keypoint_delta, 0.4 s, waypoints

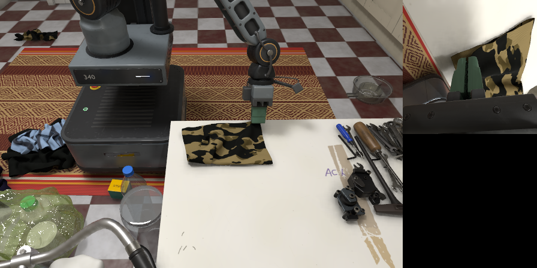R 159 546 574, -1 90 -43, -1 -43 -90, 2. Camera 983, -1 73 69, 100 1 0

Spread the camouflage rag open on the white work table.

R501511502499510521499491481
